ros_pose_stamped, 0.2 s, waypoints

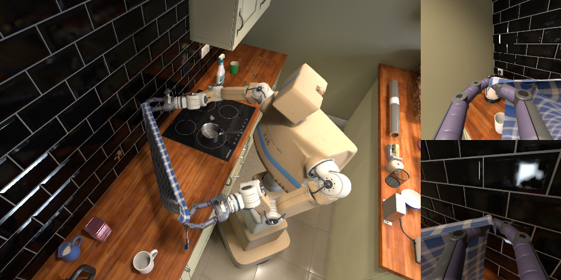R 613 -400 1391, 95 -31 -8, -31 -95 0, 0, tips 0 -4 146, 0 6 147. L 580 224 1390, 100 4 -3, 4 -100 0, 0, tips 0 4 146, 0 -6 147. Camera 625 515 2165, -24 -60 -77, -94 34 3
right_pose: {position: {x: 0.6129, y: -0.4005, z: 1.3910}, orientation: {x: 0.726, y: -0.117, z: 0.669, w: 0.105}}
right_gripper: {position: 0.0000}
right_thumb: {thumb_x: 0.0000, thumb_y: -0.0045, thumb_z: 0.1457}
right_index: {index_x: 0.0000, index_y: 0.0063, index_z: 0.1472}
left_pose: {position: {x: 0.5799, y: 0.2236, z: 1.3904}, orientation: {x: -0.717, y: -0.016, z: -0.697, w: 0.013}}
left_gripper: {position: 0.0000}
left_thumb: {thumb_x: 0.0000, thumb_y: 0.0041, thumb_z: 0.1457}
left_index: {index_x: 0.0000, index_y: -0.0063, index_z: 0.1474}

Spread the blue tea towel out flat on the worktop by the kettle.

right_pose: {position: {x: 0.5804, y: -0.4191, z: 1.3848}, orientation: {x: 0.739, y: -0.127, z: 0.653, w: 0.107}}
right_thumb: {thumb_x: 0.0000, thumb_y: 0.0201, thumb_z: 0.1305}
right_index: {index_x: 0.0000, index_y: -0.0318, index_z: 0.1203}
left_pose: {position: {x: 0.5510, y: 0.2052, z: 1.3798}, orientation: {x: -0.704, y: 0.016, z: -0.710, w: -0.024}}
left_thumb: {thumb_x: 0.0000, thumb_y: -0.0206, thumb_z: 0.1303}
left_index: {index_x: 0.0000, index_y: 0.0323, index_z: 0.1201}
